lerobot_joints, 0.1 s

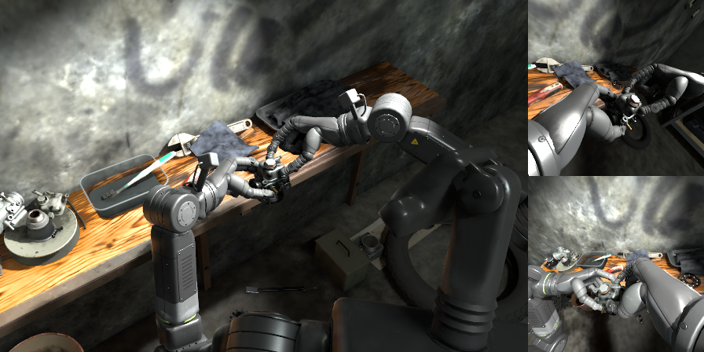R joints 116 -1 -68 75 -87 53 -131, 560 258 791, -50 57 -65, 76 64 -2, 22, tips 14 22 124, 14 72 125, 6 45 63, -10 41 57, -21 41 52. L joints 47 26 33 131 69 -93 59, 543 276 747, 29 -86 -43, -94 -33 3, 39, tips 14 -22 124, 23 -77 125, 6 -74 125, -10 -43 56, -22 -42 51. Torso joints 7. Camera -149 199 1453, 71 9 -70, 15 -99 3
{"right_j1.pos": 116.5, "right_j2.pos": -1.2, "right_j3.pos": -68.1, "right_j4.pos": 74.8, "right_j5.pos": -87.4, "right_j6.pos": 53.3, "right_j7.pos": -131.1, "right_grip.pos": 23, "right_thumb_x.pos": 14.4, "right_thumb_y.pos": 21.7, "right_thumb_z.pos": 124.3, "right_index_x.pos": 14.1, "right_index_y.pos": 72.2, "right_index_z.pos": 125.1, "right_middle_x.pos": 6.5, "right_middle_y.pos": 44.6, "right_middle_z.pos": 63.2, "right_ring_x.pos": -9.9, "right_ring_y.pos": 41.0, "right_ring_z.pos": 57.0, "right_little_x.pos": -21.5, "right_little_y.pos": 40.6, "right_little_z.pos": 51.9, "left_j1.pos": 46.7, "left_j2.pos": 25.7, "left_j3.pos": 32.5, "left_j4.pos": 130.8, "left_j5.pos": 69.3, "left_j6.pos": -92.7, "left_j7.pos": 59.1, "left_grip.pos": 40, "left_thumb_x.pos": 14.3, "left_thumb_y.pos": -22.1, "left_thumb_z.pos": 123.8, "left_index_x.pos": 22.6, "left_index_y.pos": -76.9, "left_index_z.pos": 125.2, "left_middle_x.pos": 5.5, "left_middle_y.pos": -74.4, "left_middle_z.pos": 125.1, "left_ring_x.pos": -9.7, "left_ring_y.pos": -42.6, "left_ring_z.pos": 55.9, "left_little_x.pos": -22.2, "left_little_y.pos": -42.0, "left_little_z.pos": 50.9, "t1.pos": 6.7}

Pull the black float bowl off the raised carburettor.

{"right_j1.pos": 117.3, "right_j2.pos": -1.5, "right_j3.pos": -67.7, "right_j4.pos": 74.2, "right_j5.pos": -86.9, "right_j6.pos": 53.9, "right_j7.pos": -131.1, "right_grip.pos": 7, "right_thumb_x.pos": 17.6, "right_thumb_y.pos": 52.6, "right_thumb_z.pos": 114.3, "right_index_x.pos": 19.4, "right_index_y.pos": 40.6, "right_index_z.pos": 114.4, "right_middle_x.pos": 6.5, "right_middle_y.pos": 45.0, "right_middle_z.pos": 62.5, "right_ring_x.pos": -9.9, "right_ring_y.pos": 41.9, "right_ring_z.pos": 56.3, "right_little_x.pos": -21.2, "right_little_y.pos": 41.0, "right_little_z.pos": 51.6, "left_j1.pos": 46.7, "left_j2.pos": 25.7, "left_j3.pos": 32.6, "left_j4.pos": 130.9, "left_j5.pos": 69.4, "left_j6.pos": -92.7, "left_j7.pos": 59.1, "left_grip.pos": 25, "left_thumb_x.pos": 18.8, "left_thumb_y.pos": -55.1, "left_thumb_z.pos": 112.8, "left_index_x.pos": 22.4, "left_index_y.pos": -60.4, "left_index_z.pos": 121.9, "left_middle_x.pos": 5.3, "left_middle_y.pos": -54.0, "left_middle_z.pos": 117.9, "left_ring_x.pos": -9.8, "left_ring_y.pos": -42.0, "left_ring_z.pos": 56.5, "left_little_x.pos": -21.7, "left_little_y.pos": -42.0, "left_little_z.pos": 51.5, "t1.pos": 6.9}
